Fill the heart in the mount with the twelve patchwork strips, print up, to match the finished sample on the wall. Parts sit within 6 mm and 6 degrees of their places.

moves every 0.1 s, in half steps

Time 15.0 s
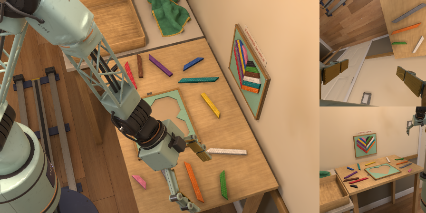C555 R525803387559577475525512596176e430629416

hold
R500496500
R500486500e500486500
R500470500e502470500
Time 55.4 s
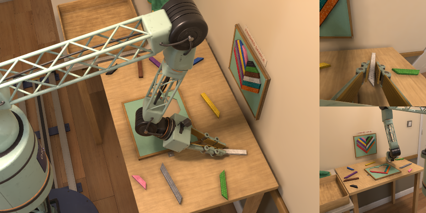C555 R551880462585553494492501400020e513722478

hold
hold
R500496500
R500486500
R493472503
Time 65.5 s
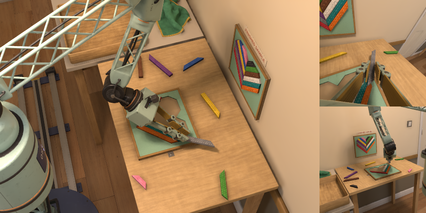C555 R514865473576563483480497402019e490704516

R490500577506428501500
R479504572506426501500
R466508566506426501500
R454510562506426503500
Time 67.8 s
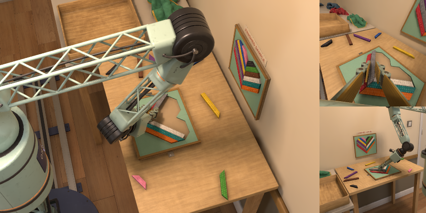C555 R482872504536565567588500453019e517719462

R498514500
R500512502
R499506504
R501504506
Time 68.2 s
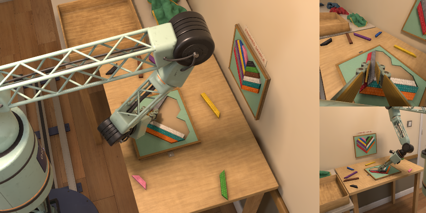C555 R482874504536565567588500452020e517722463

R499506506502500500500
R498508502504500499500
R496510501
R495510503502498500500
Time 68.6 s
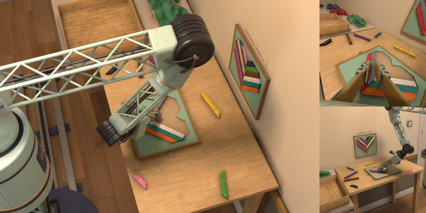C555 R482874505538563568588499452020e518725462

hold
hold
R500502502
R500496502499500504500
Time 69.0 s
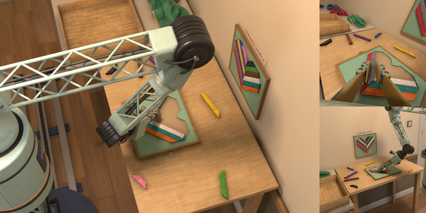C555 R482874505538563568588499452019e518726462

R500488502497500504500
R502480500497500504500
R502478500497498504500
R502482500497498504500
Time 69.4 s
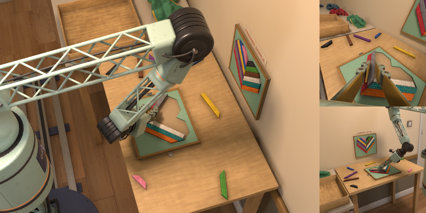C555 R482871505536565567588501452019e516718463

R502490500
hold
hold
hold
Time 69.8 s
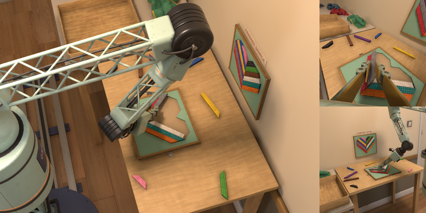C555 R482870505535566566588501452019e516715463

hold
R502500500505500495500
R504500501512502490500
R507506505514502490500
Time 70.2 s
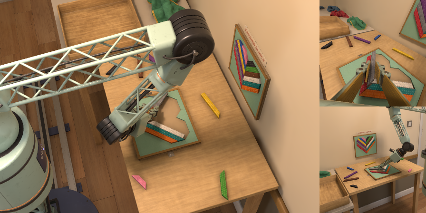C555 R483870505538562569588500452019e517720462

R508512511513500492500
R504516511511500496500
R503516505507500495500
R500516502505500497500
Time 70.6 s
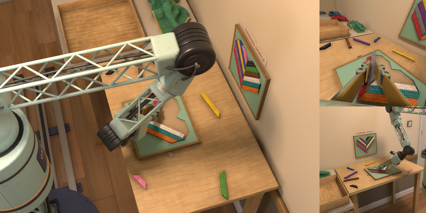C555 R484873507540556573588499452019e519730460

R500514500
R502510498
R505504497
R507502495
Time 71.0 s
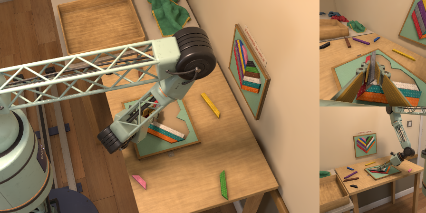C555 R484875506540555573588499452019e519733458

R509500495
R509500495
R509500495
R509500495
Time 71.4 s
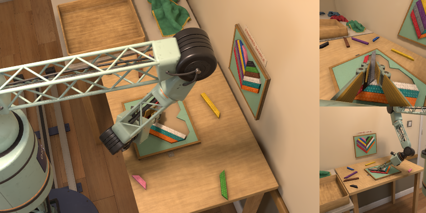C555 R486875505540555573588499452019e520732456

R507500495
hold
R502500498
hold
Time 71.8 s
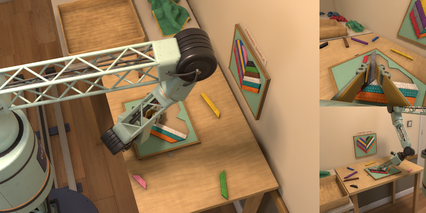C555 R487875505540555573587500452019e520732455

hold
hold
R498494500496498501500
R494486501493498503500
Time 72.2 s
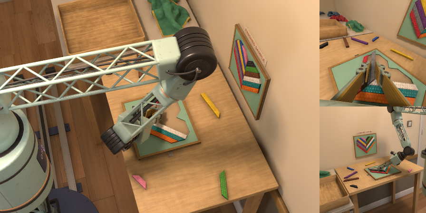C555 R487874505540556572588500452019e520730455

R488480498491498503500
R484478496491498505500
R481482491491500505500
R480486487
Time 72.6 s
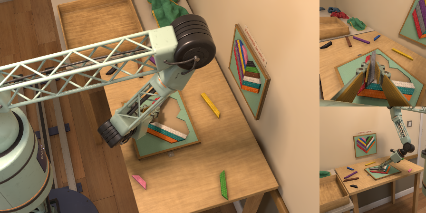C555 R483870504538562569588499452019e518721458

R487498492
R494510497500498500500
R500518502
R500518500
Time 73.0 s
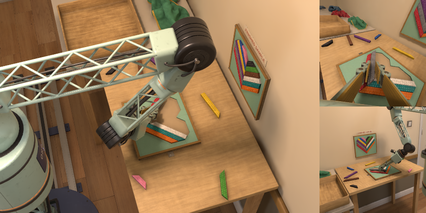C555 R482872503537562569588499453019e518723458

R500514500
R500510500
R500506502
R499504506
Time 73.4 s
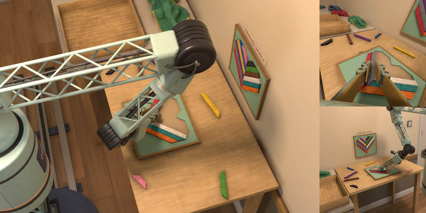C555 R482874503537562569588499453019e519726458

R497506504502500498500
R498508500505500497500
R498506500
R498504500
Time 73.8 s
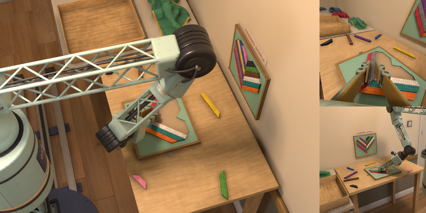C555 R482875504538560570588499453020e519730458

R498504500
hold
R498504500500500502500
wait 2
R500504502500500502500
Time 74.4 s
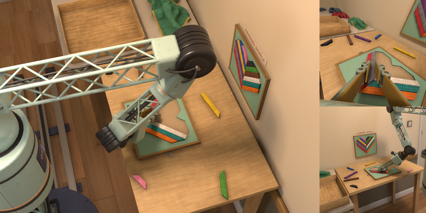C555 R482875504538560571588499453019e519730457

hold
R500504502500500502500
R499504504
R499506504
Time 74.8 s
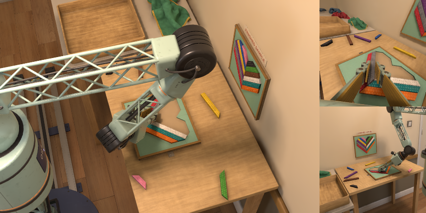C555 R482875504538560571588500453020e519730457

R500506502
hold
hold
R498504500500500500500
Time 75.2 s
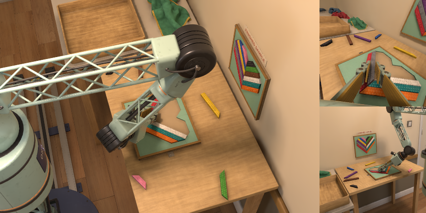C555 R482876504538560571588500453019e519731458

hold
hold
R500500500
hold
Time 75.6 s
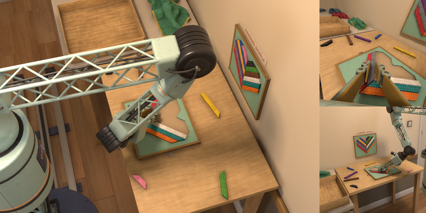C555 R482876504538559571588500453019e519731457

hold
hold
R500500500500500500512
hold
hold
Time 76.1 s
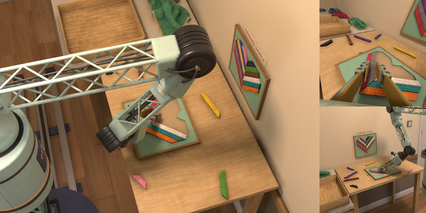C555 R482876504538559571588500453030e519731458

hold
R500498500
R498492500
R497482506500498500500
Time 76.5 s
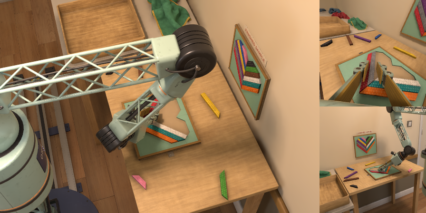C555 R482875504538560571588500453032e519730458

R495470517500496500500
R495466536500492500500
R488468563502486500500
R482474588502482498500
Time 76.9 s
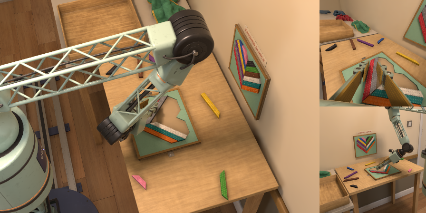C555 R480868512534559573591500458032e516720466

R480484602502478498500
R480490606502476500500
R478496604502476500500
R478500606502476498500
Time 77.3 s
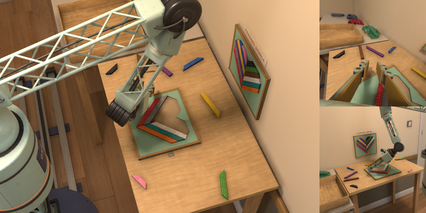C555 R476866535521558579597500474032e507711489

R480506606502476500500
R480508606502476500500
R478512604502476500500
R478516604502478500500
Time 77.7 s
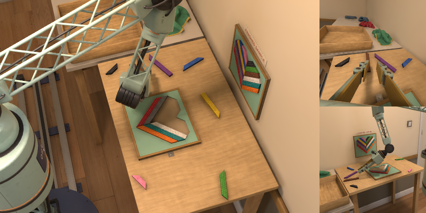C555 R471868558507556582600500492032e497707507

R481518600502478498500
R482516588500480498500
R485512569500484500500
R490508549500490500500
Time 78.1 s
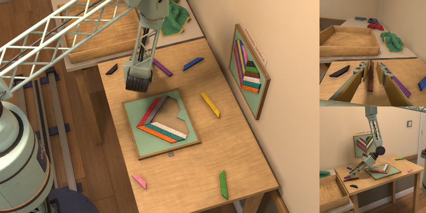C555 R468871578495556583600500506032e489708520

R496504526500496500500
R498502510500498500500
hold
hold
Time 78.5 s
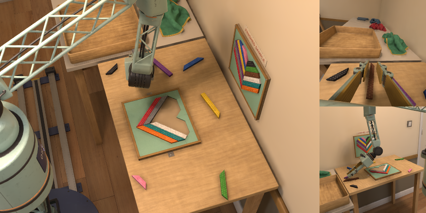C555 R467872582492556583600500509032e487708522

hold
hold
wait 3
R499510504
R501520508
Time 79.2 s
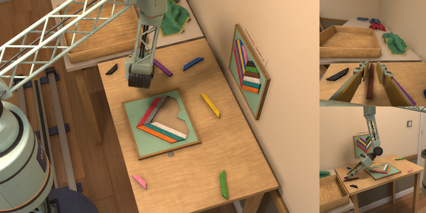C555 R467872582492556583600500509032e487708522

R500528510502500500500
R501528508
R501524504
R501514504500500498500
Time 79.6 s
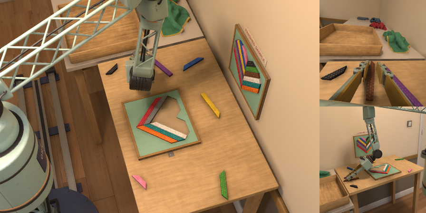C555 R467878584492555583600500509032e488715524

R500508500
hold
R500502500
hold
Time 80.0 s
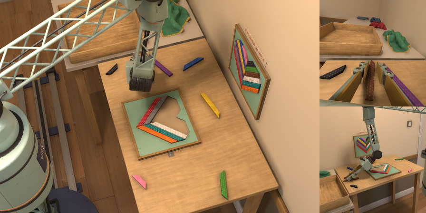C555 R467879584492555583600500509032e488716524

hold
hold
R500500500500500500468
hold
hold
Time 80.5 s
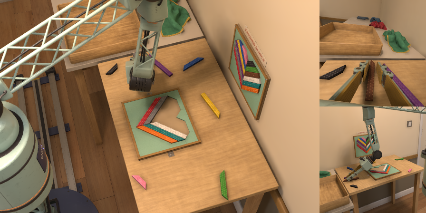C555 R467879584492555583600500509027e488716524

hold
hold
hold
R500498500
R500490500
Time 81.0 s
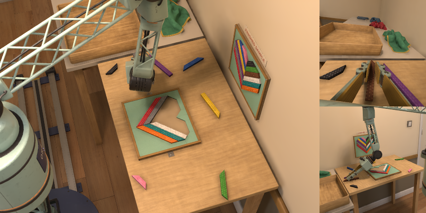C555 R467879584492555583600500509019e488716524

R500480498
R504468488500496500500
R510458475500490500500
R520458450502482502500
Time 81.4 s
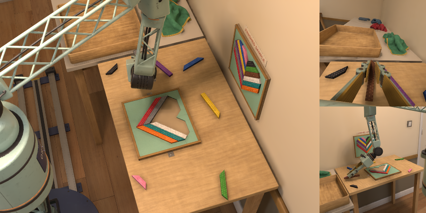C555 R468872580490555583599499513019e489709521

R529466428504476503500
R538476411503470505500
R539484405503468505500
R539490403503466505500
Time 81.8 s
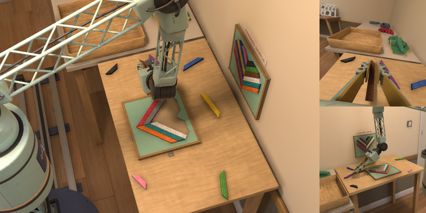C555 R476867561473553581595499532019e501704498

R539492403502466502500
R541494403502468502500
R541496403500468502500
R539502403500468502500
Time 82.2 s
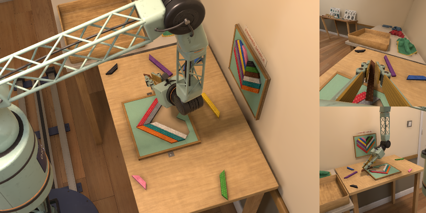C555 R484865540454551573585500553019e510705477

R539504403502468502500
R539506403502468502500
R539508403500468502500
R537510403500468502500
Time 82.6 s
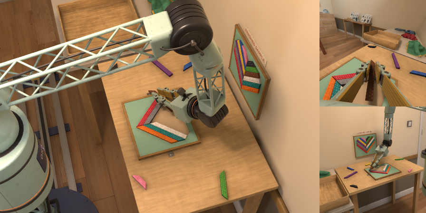C555 R492866519438549562571499571019e515710462

R537512405500468502500
R537514406499468504500
R534512412499470504500
R527510429500474502500
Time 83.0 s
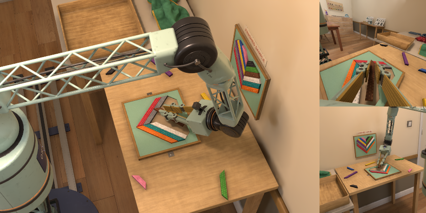C555 R500869499426547548554500584019e519718453

R520508446500480500500
R511504467498488500500
R504502484498494500500
R501502496
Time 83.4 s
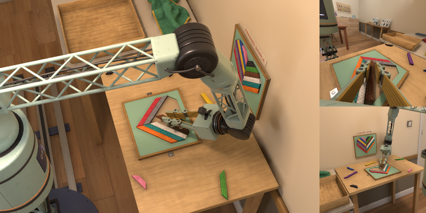C555 R502869493423547543548500588019e519722450

hold
hold
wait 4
R500508498
R501516496
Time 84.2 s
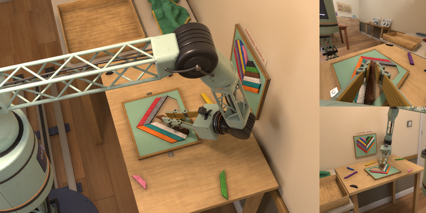C555 R502870493422547542548500588019e519722451

R500520498
R500520498
R500516498
R500512498
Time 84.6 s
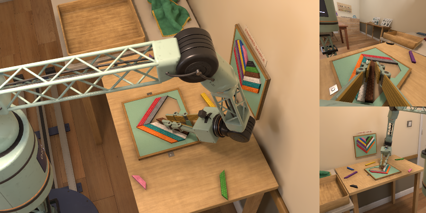C555 R502874493422547542548500588019e520727450

R500506498
R501502496
R501504496499500496500
R499506496497500493500
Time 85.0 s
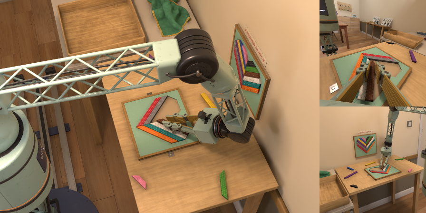C555 R502875492423548542548500588019e520727450

hold
R498502498
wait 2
R500500500500500500500
hold
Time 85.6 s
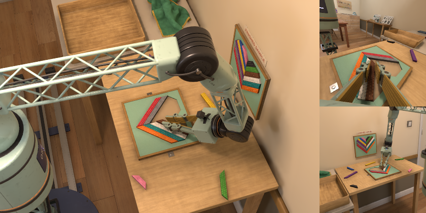C555 R502876492424550542548499588019e520725450

hold
hold
R500500500500500500512
hold
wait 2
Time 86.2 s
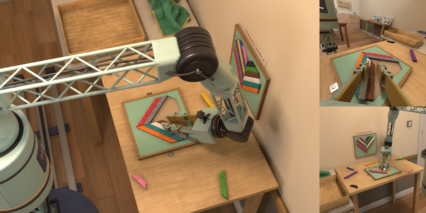C555 R502876492424550542548499588032e520725450

hold
R500492498
R501484496498502500500
R506474489498504500500
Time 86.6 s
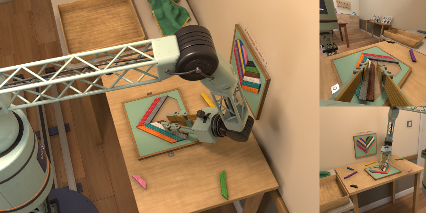C555 R502873492424550542548500587032e520724450

R511466481500508500500
R526466462500514500500
R540470439500522500500
R550480425500528500500
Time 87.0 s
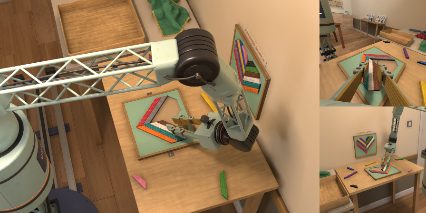C555 R508867482431551551559500580032e520716439

R553488419498532500500
R553494417498534500500
R553494417500532498500
R553498417498532498500
